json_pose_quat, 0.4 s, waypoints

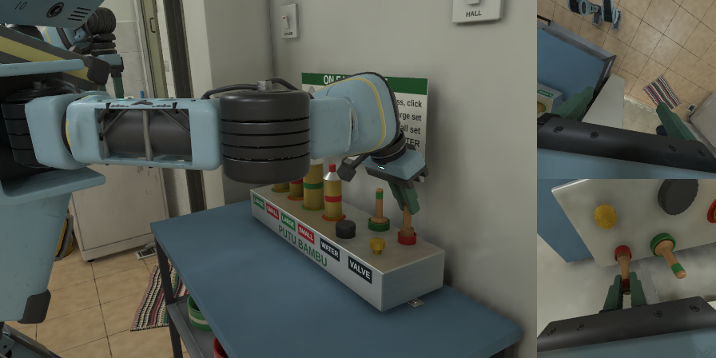R 582 -503 160, 41 -11 -91, 25 97 0, 13. L 362 300 347, 0 1 -100, 0 100 1, 110. Base. Camera -90 -898 463, 61 73 -30, 75 -66 -7
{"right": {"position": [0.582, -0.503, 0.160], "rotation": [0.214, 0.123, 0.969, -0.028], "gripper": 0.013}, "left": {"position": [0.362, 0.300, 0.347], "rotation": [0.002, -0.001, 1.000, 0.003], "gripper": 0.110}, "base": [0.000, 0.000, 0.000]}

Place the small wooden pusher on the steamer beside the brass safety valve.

{"right": {"position": [0.582, -0.503, 0.150], "rotation": [0.215, 0.123, 0.968, -0.030], "gripper": 0.000}, "left": {"position": [0.362, 0.300, 0.346], "rotation": [0.000, -0.001, 1.000, 0.000]}}
